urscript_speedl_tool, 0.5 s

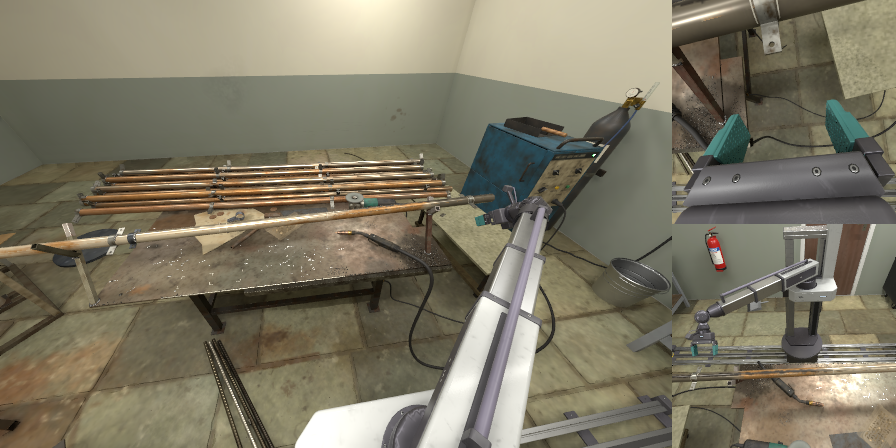R 628 560 719, -12 75 65, 98 0 18, 94. Camera 747, 0 63 78, 100 0 0

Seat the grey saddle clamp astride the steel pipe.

speedl(in_tool([-0.014, -0.001, -0.014, 0.00, 0.02, -0.01]), a=5)
rq_move(0)
